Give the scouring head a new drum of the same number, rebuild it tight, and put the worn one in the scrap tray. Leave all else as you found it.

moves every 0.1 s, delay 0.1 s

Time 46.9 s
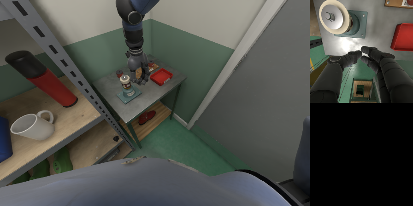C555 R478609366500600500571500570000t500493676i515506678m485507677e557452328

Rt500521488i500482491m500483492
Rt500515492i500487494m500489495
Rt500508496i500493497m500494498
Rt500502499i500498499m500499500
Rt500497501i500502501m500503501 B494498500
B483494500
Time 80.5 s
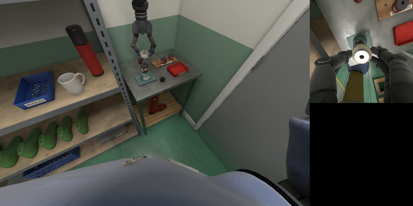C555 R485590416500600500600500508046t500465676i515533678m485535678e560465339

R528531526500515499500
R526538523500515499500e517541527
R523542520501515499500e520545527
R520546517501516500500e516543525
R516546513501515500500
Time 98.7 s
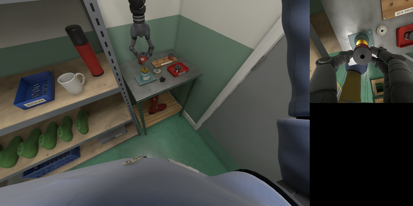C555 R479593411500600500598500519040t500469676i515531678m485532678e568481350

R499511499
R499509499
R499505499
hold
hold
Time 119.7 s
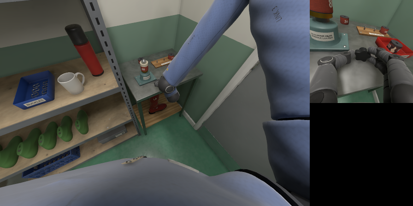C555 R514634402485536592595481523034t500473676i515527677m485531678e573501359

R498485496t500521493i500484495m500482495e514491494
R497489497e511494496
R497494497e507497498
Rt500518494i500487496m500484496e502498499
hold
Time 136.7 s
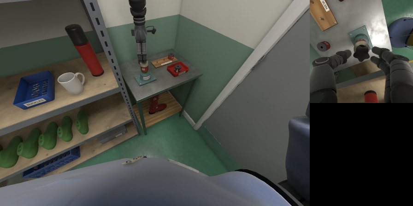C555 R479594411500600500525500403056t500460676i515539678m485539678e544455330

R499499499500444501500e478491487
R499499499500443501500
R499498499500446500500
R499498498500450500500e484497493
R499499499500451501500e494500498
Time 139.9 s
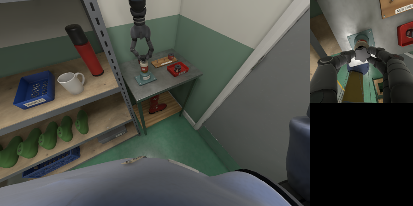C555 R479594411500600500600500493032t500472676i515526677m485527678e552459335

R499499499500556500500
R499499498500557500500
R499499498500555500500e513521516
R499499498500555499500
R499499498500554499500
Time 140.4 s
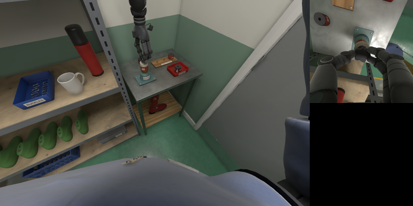C555 R479594411500600500547500412032t500472676i515526677m485527678e561469342

R498499498500554500500
R498499498500550500500e510520512
R498499497500546500500
R498499497500545499500e502511507
R498499498500548499500
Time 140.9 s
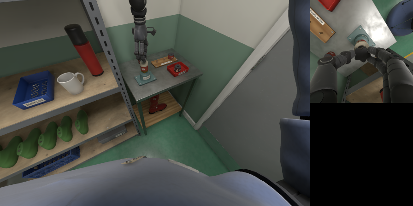C555 R480594411500600500459500409032t500472676i515526677m485527678e566478348

R497499498500552500500e505516509
R498499498500552500500
R498499498500552500500
R497499498500552499500e505520510
R497499498500551499500
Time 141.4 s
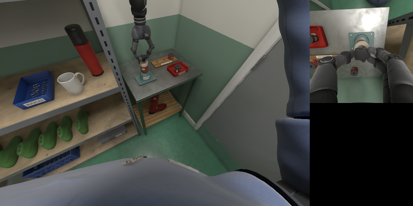C555 R480594411500600500402499479032t500472676i515526677m485527678e570486352

R497499498500551500500e503516508
R498499499501551500500
R498499499501551499500
R498499499500551500500
R498499499500548500500e500508504
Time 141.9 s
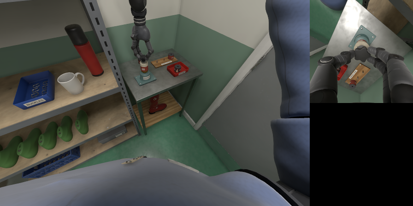C555 R480594410500600500425500566032t500472676i515526677m485527677e573495356

R498499499500542500500e495488495
R498499499500531499500e491481492
R499499499500516500500
hold
R500499499500500500500
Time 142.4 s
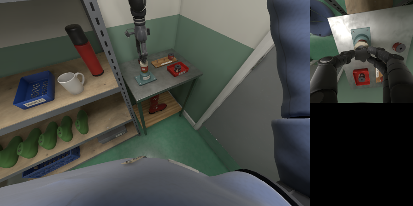C555 R480594410500600500470500595032t500472676i515526677m485527678e572490354

hold
R499499499t500515495i500489497m500488497e496498499
Rt500501500i500499500m500499500e495494498
R499499499500499500500t500499500i500501500m500501500
R499499499500498500500t500498500i500502500m500502500
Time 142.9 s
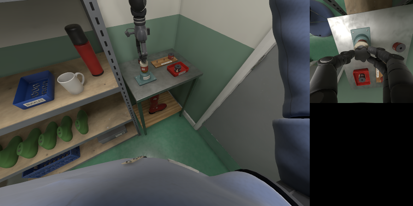C555 R480594410500600500470500595034t500471676i515527678m485528678e571488353

R499499499500497500500t500497500i500503500m500503500
R499499499500495500500t500493500i500507500m500507500e496498499
R499499499500490500500t500489500i500511500m500511500
R499499499500481500500t500492500i500508500m500508500
R499498500500470500500m500504500
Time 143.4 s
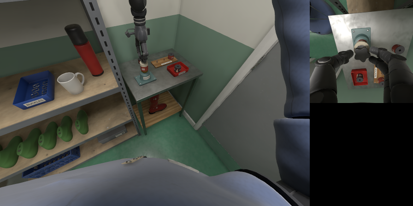C555 R480594410500600500458500591052t500462677i515536678m485537678e571486352

R499499500500459500500e491487494
R499499499500452500500
R498498499500448500500
R499498500500447500500e488484492
R499499500500447500500
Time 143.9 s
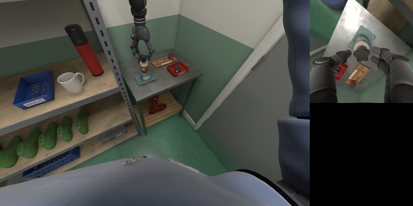C555 R480594411500600500406500533056t500460676i515539678m485539678e566478348

R499499500500446500500e486482490
R499499499500446500500
R499498499500446500500
R499499500500445500500e484483488
R498499500500444500500
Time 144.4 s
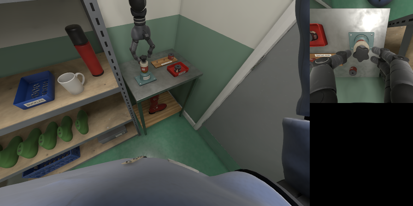C555 R480595411500600500420500440057t500460676i515539678m485539678e559468342

R498498499500445500500
R498498499500444500500e481484486
R499498499500443501500
R498499499500444501500e479485486
R499499499500444500500
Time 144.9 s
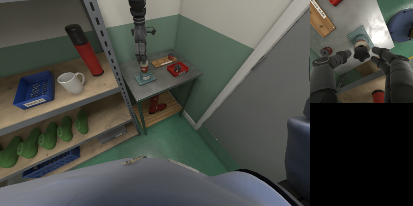C555 R480594411500600500509500400057t500460676i515539678m485539678e550458333

R498499499501444500500
R498499499500444500500
R499498499500443500500e477490487
R500499499500444500500
R500498499500444501500
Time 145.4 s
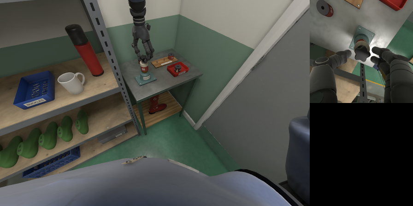C555 R479595411501600500590499456057t500460676i515539678m485539678e537451325

R499499499500446501500e484497492
R500499499500449500500e492500497
R500499499500455500500e502504504
R499498499500461500500e511506509
R500499499500473500500e511506509
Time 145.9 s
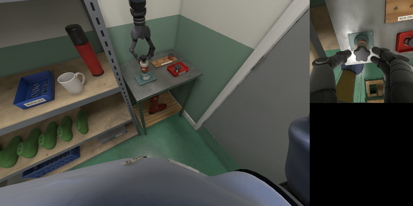C555 R479594411500600500590500544057t500460676i515539678m485539678e535450324

hold
R499499499500497500500
hold
Rt500501500m500499500
Rt500505500i500495500m500495500
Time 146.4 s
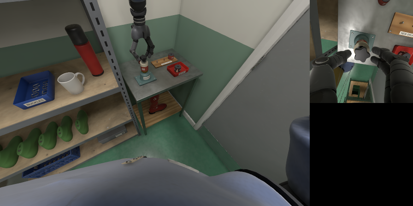C555 R479595411500600500581500559057t500460676i515539678m485539678e536451324

hold
Rt500505500m500495500
Rt500505500i500496500m500495500
Rt500505500i500496500m500495500
Rt500505500i500496500m500495500
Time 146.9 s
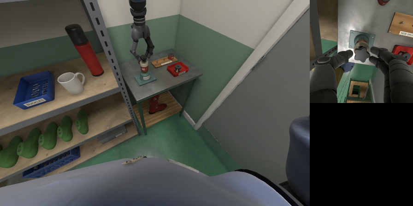C555 R479595411500600500581500559044t500466676i515533678m485533678e536451324

Rt500505500i500496500m500495500
Rt500501500i500496500m500495500
Rt500499500i500496500m500499500
Rt500499500i500496501m500501500
Ri500496501m500501500
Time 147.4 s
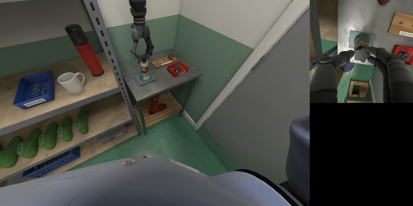C555 R479595411500600500581500559038t500468677i515527679m485530678e536451324

Rt500502500i500500499m500498500
Rt500512496i500493497m500490497
Rt500517495i500489496m500486496
R499499499500509500500t500514496i500490497m500488497e512508510
R499498499500523500500t500516495i500488497m500487497e529516522
R500498499500538500500t500518494i500486496m500484496e536521526
R500499499500549500500t500521492i500484494m500482494
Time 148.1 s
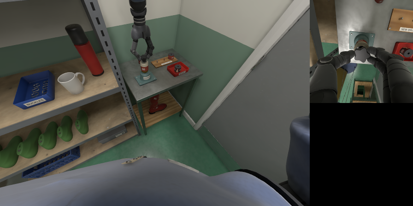C555 R479595411500600500591500541033t500471676i515526678m485528678e546455330

R499499498500555500500t500524491i500482494m500481494
R498499498500556499500t500526489i500480493m500479492
R498499498500557499500
R498499498500557500500m500479493
R498498498500556500500e516521516
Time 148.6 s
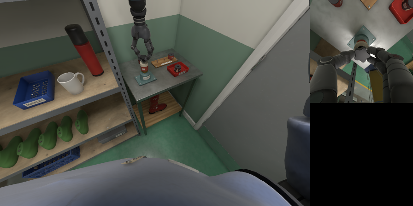C555 R479595411500600500584500445032t500472676i515525677m485527678e557465339

R498498498500555500500
R498499498500554500500
R498499498500553500500e510521514
R498498498500551499500
R497498498500548499500
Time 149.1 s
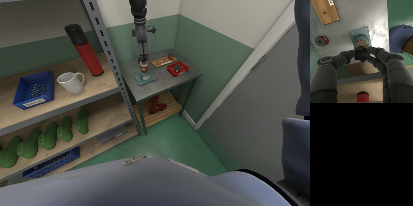C555 R480594411500600500501500400032t500471676i515525677m485527678e564474346

R497499498500546500500e505514509
R498499499501547500500
R497498498501550500500e504515509
R498499499500552500500
R498499499500552500500
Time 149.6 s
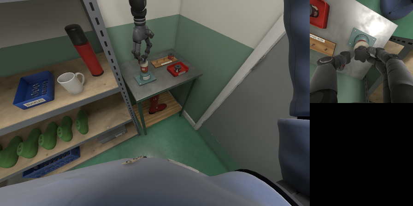C555 R480595411500600500423500436032t500471676i515525677m485527678e569482350

R498498499500552500500e504519510
R498498499500551499500
R498499499500552499500
R498499499501551500500e502517509
R498499499501551500500
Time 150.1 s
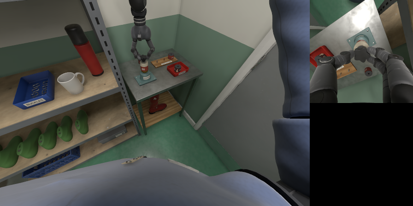C555 R480595410500600500403500525032t500471676i515525677m485527678e572491355

R499498499500551500500
R499499499500551500500e500513506
R499499499500546499500e495497499
R499498499500539499500e491482493
R499498499500523500500e492484494
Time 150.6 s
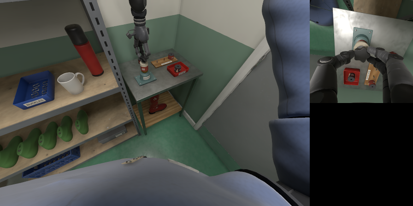C555 R480595410500600500457500590032t500472676i515525677m485527678e572492355

R500498499500509500500
Rt500524491i500482493m500480493
Rt500519494i500485495m500484495
Rt500516495i500487496m500487496
Rt500506498i500495499m500495499e496497499
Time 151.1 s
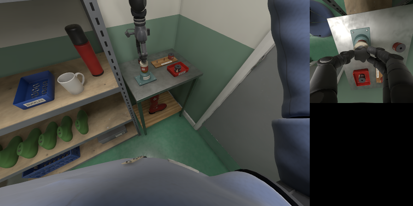C555 R480595410499600500470500595033t500471676i515525677m485527678e572490354

Rt500500499i500501500m500501500
R500499499500498500500t500498500i500502500m500502500e495495498
R500499499500497500500t500497500i500503500m500503500e496497499
R500499499500496500500t500497500i500504500m500504500
R499499499500493500500t500491500i500511500m500510500
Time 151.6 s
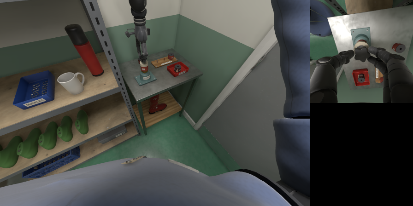C555 R480595410500600500467500594040t500468676i515529678m485531678e571487353

R499499499500485500500i500512500
R498498499500476500500i500508500m500506500
R498498499500464500500i500503500e492489495
R499499499500455499500
R499499499500449500500e489484492
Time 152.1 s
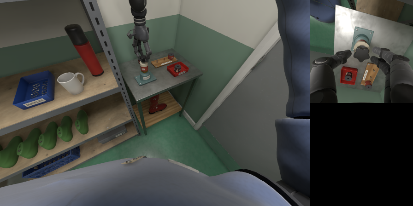C555 R480595410500600500425500566057t500460676i515539678m485539678e569482350

R499499500500447500500
R499499500500446500500
R499499500500446500500e487483490
R499498500500447500500
R499498499500446500500e486482489
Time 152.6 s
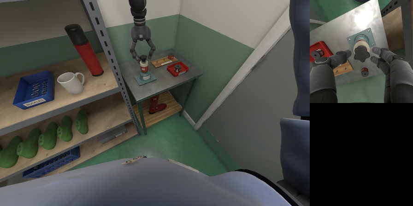C555 R480595411500600500403500476057t500460676i515539678m485539678e563473345

R498499499500446500500
R499499500500445500500e484483488
R499499500500444500500
R499498499500444500500e482483487
R498498499500444500500
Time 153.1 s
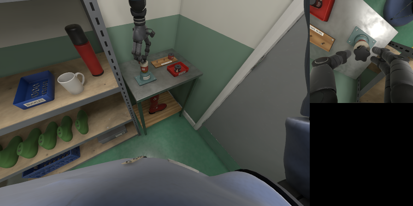C555 R480595411500600500468500405057t500460676i515539678m485539678e555463338

R498498499500444501500e479485486
R498499499500445501500
R499499499500444500500
R499498499500443500500
R498499499500444500500e476489487
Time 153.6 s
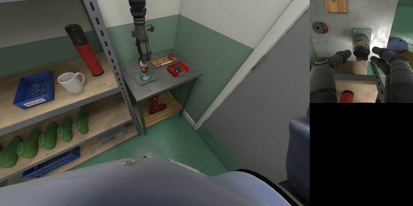C555 R479595411500600500565499424057t500460676i515539678m485539678e544455330

R499499499500444501500
R499498499500444501500
R499499498500445500500
R499498499500449500500e486498494
R499499499500452500500e498502501
